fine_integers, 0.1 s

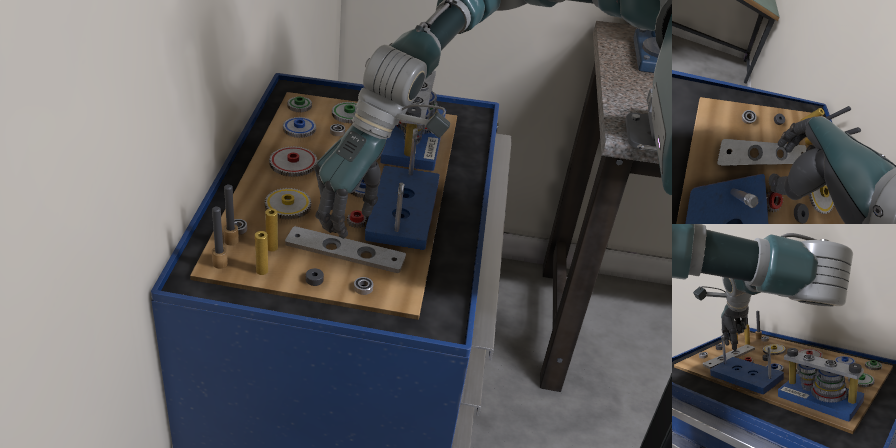R 486 -16 64, -6 -8 -99, 57 82 -10, 42, tips 15 19 124, 24 77 126, 6 76 126, -10 40 66, -22 39 59. Base. Camera 334 950 831, 14 -77 -62, -98 -21 3
48589,-1646,6354,-9271,-29631,1479,4222,1507,1929,12446,2389,7673,12569,625,7628,12553,-963,3989,6594,-2152,3884,5919,0,0,0

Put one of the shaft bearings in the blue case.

47760,518,6079,-10259,-29459,1110,3303,1558,2476,12384,2340,7050,12519,624,7030,12454,-1063,3988,6596,-2053,3883,5921,-1,-10,1
